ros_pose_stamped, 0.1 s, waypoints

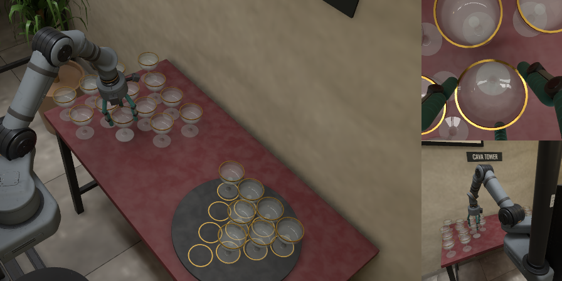R 561 232 132, 18 0 -98, 52 -85 9, 90. Base. Camera -74 -862 1416, 48 46 -75, 76 -65 8
pose: {position: {x: 0.5608, y: 0.2319, z: 0.1317}, orientation: {x: 0.958, y: 0.272, z: 0.085, w: 0.024}}
gripper: {position: 0.0897}
base: {forward: 0.0000, left: 0.0000, turn_left: 0.000}

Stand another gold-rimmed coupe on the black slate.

pose: {position: {x: 0.5555, y: 0.1504, z: 0.1670}, orientation: {x: 0.972, y: 0.217, z: 0.086, w: 0.030}}
gripper: {position: 0.0771}
base: {forward: 0.0002, left: -0.0001, turn_left: 0.001}
